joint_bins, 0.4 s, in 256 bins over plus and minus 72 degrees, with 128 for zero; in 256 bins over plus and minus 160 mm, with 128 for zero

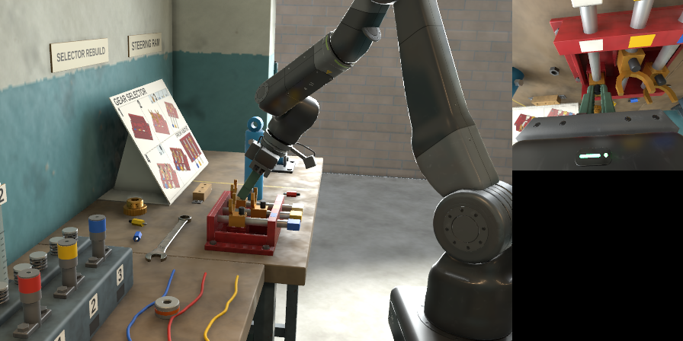R joints 41 33 91 31 35 -58, 471 -344 80, 49 -4 -87, 9 100 0, 11. Torso joints 398. Base. Camera 389 910 477, 4 -96 -27, -100 -5 3

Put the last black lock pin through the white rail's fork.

128 128 128 128 128 128 50 128 128 128 128
